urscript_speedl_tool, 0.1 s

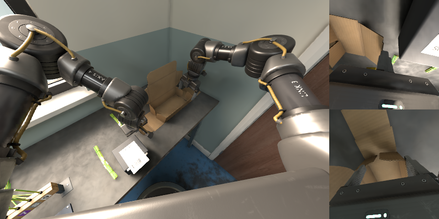R 145 482 567, -11 99 11, 64 15 -76, 109. L -150 511 300, -16 94 29, -75 7 -65, 0. Base. Head -9 49. Camera 555, 0 76 65, 100 0 0

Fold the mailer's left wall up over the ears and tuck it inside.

speedl(in_tool([0.000, 0.000, 0.000, 0.00, 0.00, 0.00]), a=5) # right
rq_move(0) # right
speedl(in_tool([-0.013, -0.051, -0.018, 0.35, -0.04, -0.20]), a=5) # left
rq_move(254) # left
set_base([0.000, 0.000, 0.00])
set_head([0.00, 0.00])
